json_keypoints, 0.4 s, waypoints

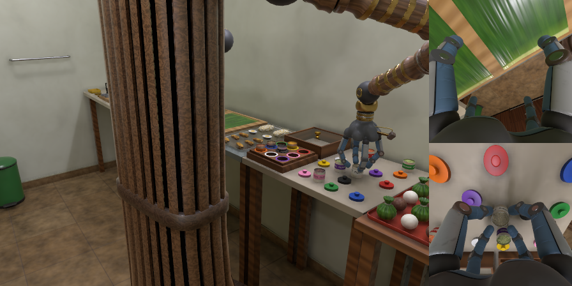R 581 -293 54, 0 0 -100, -57 82 0, 53, tips 0 -36 178, 36 0 179, 0 37 178, -37 0 178. L 617 736 164, 0 0 -100, 0 -100 0, 195, tips 0 110 179, 110 0 179, 0 -110 179, -110 0 179. Base. Camera -667 -752 581, 67 67 -34, 70 -71 -2
{"right": {"points": [581.6, -293.5, 174.1, 602.0, -323.1, 53.9, 560.2, -263.4, 54.2], "thumb": [0.0, -35.9, 178.4], "index": [36.3, 0.0, 178.7], "middle": [0.4, 36.6, 178.2], "ring": [-36.6, 0.2, 178.5]}, "left": {"points": [616.9, 735.5, 284.0, 616.5, 627.9, 164.0, 616.7, 843.3, 164.1], "thumb": [0.0, 109.8, 178.8], "index": [109.9, 0.0, 178.8], "middle": [0.0, -109.8, 178.8], "ring": [-109.8, 0.0, 178.8]}, "base": [0.0, 0.0, 0.000]}

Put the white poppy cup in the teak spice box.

{"right": {"points": [580.1, -293.2, 163.8, 598.0, -318.3, 43.8, 562.6, -268.1, 43.7], "thumb": [0.0, -28.9, 178.4], "index": [28.0, 0.0, 178.8], "middle": [0.4, 30.1, 178.3], "ring": [-30.0, 0.2, 178.5]}, "left": {"points": [616.4, 735.6, 284.1, 616.2, 628.0, 164.0, 616.4, 843.4, 164.2]}, "base": [-0.7, 0.8, 0.000]}
